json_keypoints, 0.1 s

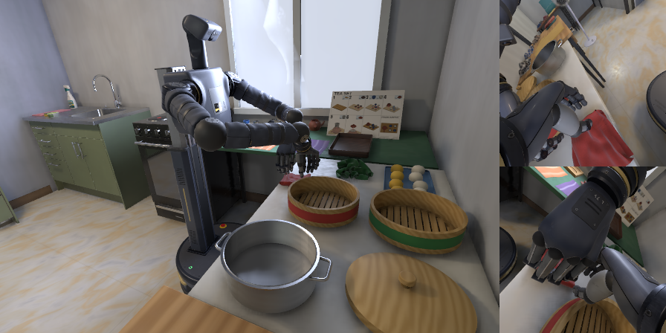R 522 -91 78, 0 0 -100, 10 99 0, 30, tips 15 24 124, 21 69 125, 4 70 126, -12 70 122, -28 72 109. L 436 -77 78, 1 0 -100, 10 100 0, 29, tips 15 -25 124, 21 -69 125, 4 -69 125, -13 -70 122, -28 -72 109. Base. Camera 708 -1027 521, -38 84 -39, 92 38 -8
{"right": {"points": [522.5, -91.0, 198.1, 519.9, -115.8, 78.1, 524.9, -66.2, 78.1], "thumb": [15.0, 24.5, 124.5], "index": [20.8, 69.1, 125.2], "middle": [3.8, 69.7, 125.6], "ring": [-12.2, 69.8, 121.9], "little": [-28.0, 71.9, 109.1]}, "left": {"points": [435.1, -77.0, 198.5, 438.2, -52.5, 78.5, 433.5, -101.5, 78.5], "thumb": [14.7, -24.7, 124.4], "index": [20.8, -68.8, 125.1], "middle": [3.9, -69.1, 125.2], "ring": [-13.0, -70.1, 121.9], "little": [-28.0, -71.9, 109.1]}, "base": [0.0, 0.0, 0.000]}

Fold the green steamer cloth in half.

{"right": {"points": [523.5, -92.2, 207.9, 520.4, -117.1, 88.0, 526.3, -67.3, 87.9], "thumb": [15.2, 24.2, 124.5], "index": [20.8, 69.2, 125.2], "middle": [3.9, 69.8, 125.6], "little": [-27.9, 72.1, 109.1]}, "left": {"points": [436.3, -70.1, 206.3, 437.5, -45.3, 86.3, 434.5, -94.6, 86.3], "thumb": [14.8, -24.6, 124.4], "index": [20.8, -68.8, 125.0], "middle": [4.0, -69.2, 125.2], "ring": [-12.9, -70.2, 121.8], "little": [-28.0, -72.1, 109.1]}, "base": [0.0, 0.0, -0.001]}
